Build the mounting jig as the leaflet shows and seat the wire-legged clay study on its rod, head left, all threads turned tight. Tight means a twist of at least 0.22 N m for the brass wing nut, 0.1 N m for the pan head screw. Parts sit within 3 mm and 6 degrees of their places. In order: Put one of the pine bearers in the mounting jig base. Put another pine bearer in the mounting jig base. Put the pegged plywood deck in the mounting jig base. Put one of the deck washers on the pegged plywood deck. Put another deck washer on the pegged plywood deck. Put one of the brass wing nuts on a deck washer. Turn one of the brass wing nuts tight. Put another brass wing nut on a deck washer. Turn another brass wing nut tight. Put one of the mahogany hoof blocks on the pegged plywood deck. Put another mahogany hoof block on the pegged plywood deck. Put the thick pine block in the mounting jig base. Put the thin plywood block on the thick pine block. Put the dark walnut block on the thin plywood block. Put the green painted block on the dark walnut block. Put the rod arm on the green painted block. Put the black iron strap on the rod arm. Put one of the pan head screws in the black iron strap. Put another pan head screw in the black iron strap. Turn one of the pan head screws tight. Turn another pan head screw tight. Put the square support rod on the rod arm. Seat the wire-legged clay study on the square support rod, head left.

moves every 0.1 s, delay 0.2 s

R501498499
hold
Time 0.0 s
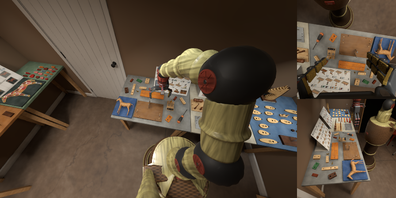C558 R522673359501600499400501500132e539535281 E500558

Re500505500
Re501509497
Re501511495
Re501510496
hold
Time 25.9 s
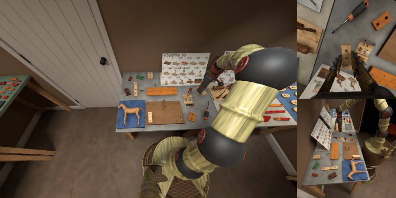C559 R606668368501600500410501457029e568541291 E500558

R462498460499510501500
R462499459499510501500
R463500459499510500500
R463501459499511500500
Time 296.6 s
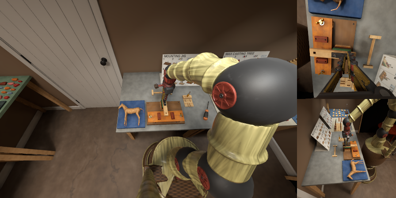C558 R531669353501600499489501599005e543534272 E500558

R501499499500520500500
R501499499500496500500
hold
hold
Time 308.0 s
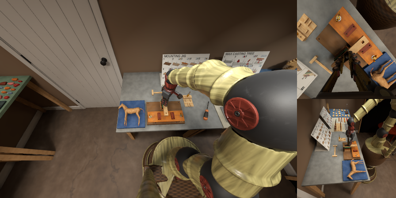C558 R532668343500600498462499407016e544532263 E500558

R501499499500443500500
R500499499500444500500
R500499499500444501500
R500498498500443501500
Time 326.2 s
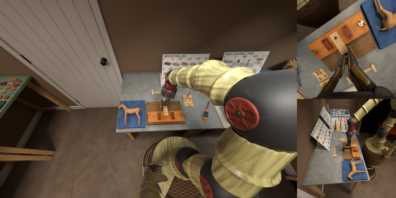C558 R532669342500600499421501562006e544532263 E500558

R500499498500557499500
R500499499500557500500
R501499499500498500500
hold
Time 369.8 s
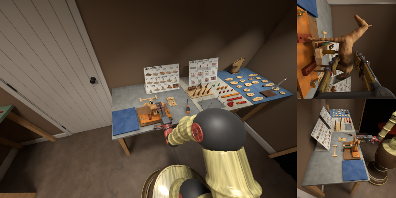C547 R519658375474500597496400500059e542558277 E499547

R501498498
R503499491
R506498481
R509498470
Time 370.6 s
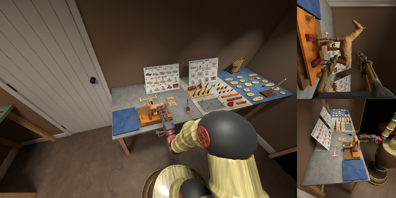C547 R523657360474501597496400500062e544554269 E499547

R504458489
R501463496
R501473498e503490464
R501485499e502498476
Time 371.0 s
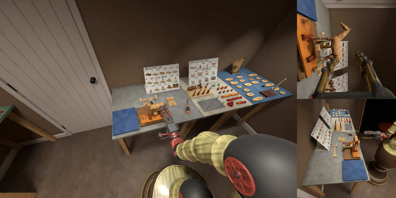C546 R524641355474501597496400500062e546545250 E499547

R501492500e501503484
hold
hold
R502497498
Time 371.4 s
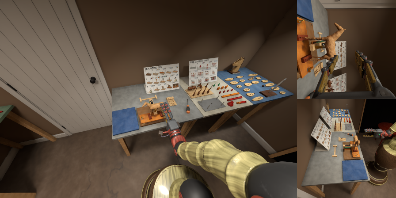C547 R524638355474501597496400500062e546544242 E499547

hold
hold
hold
hold
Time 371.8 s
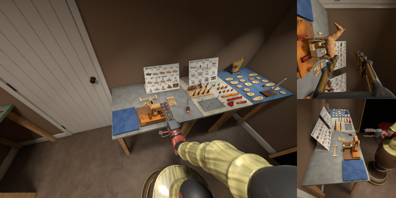C547 R525637355474501597496400500062e546543242 E499547

hold
hold
hold
hold
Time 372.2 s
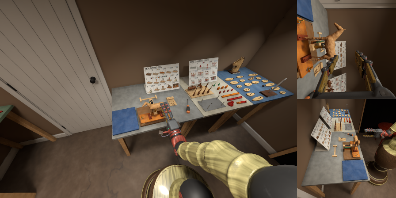C547 R525637355474501597496400500062e546544242 E499547

hold
hold
hold
hold
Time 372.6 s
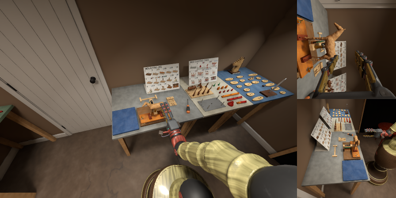C547 R525637355474501597496400500062e546544242 E499547

done
